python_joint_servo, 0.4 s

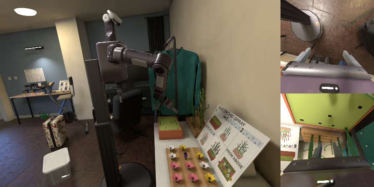R joints 74 33 -126 104 -15 -53 127, 485 -94 182, 64 8 -77, -13 99 0, 36. L joints 50 120 -134 137 -11 -28 74, 47 365 209, 0 0 -100, 0 100 0, 110. Torso joints 923. Base. Camera 101 -1103 614, 11 97 -24, 99 -14 -10
right.servo_j([1.296, 0.584, -2.195, 1.809, -0.255, -0.926, 2.211])
right.gripper.move(0.036)
left.servo_j([0.875, 2.102, -2.346, 2.396, -0.185, -0.482, 1.289])
left.gripper.move(0.110)
torso.move(0.923)
base.move(0.000, 0.000, 0.000)

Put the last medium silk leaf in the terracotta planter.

right.servo_j([1.249, 0.660, -2.020, 1.678, -0.445, -0.852, 2.322])
left.servo_j([0.875, 2.104, -2.343, 2.396, -0.188, -0.480, 1.291])
